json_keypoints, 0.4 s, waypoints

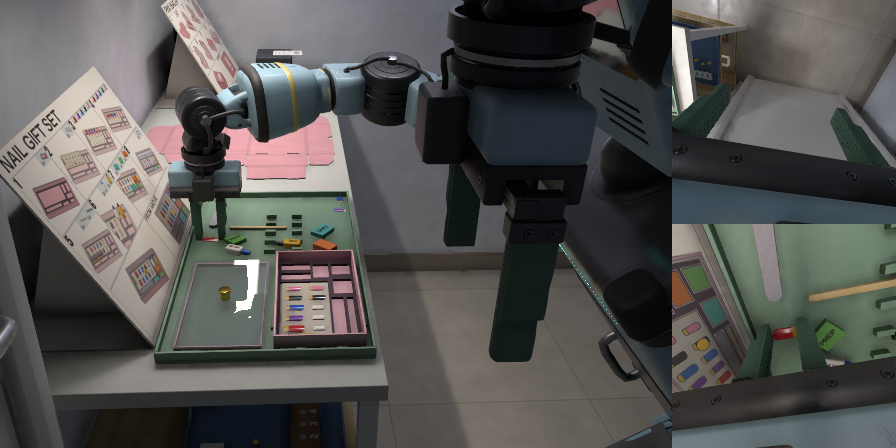R 650 -384 18, 0 0 -100, -100 -1 0, 27. L 387 261 332, 0 0 -100, 0 100 0, 110. Base. Camera 494 582 536, -5 -88 -46, -100 5 2
{"right": {"points": [650.1, -383.6, 138.0, 673.4, -383.5, 18.0, 626.9, -384.1, 18.0]}, "left": {"points": [386.9, 261.0, 452.4, 387.0, 326.0, 332.4, 387.0, 196.0, 332.4]}, "base": [0.0, 0.0, 0.000]}

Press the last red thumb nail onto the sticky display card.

{"right": {"points": [644.8, -375.0, 162.2, 667.7, -372.6, 42.2, 622.1, -377.7, 42.2]}, "base": [0.1, 0.0, 0.000]}
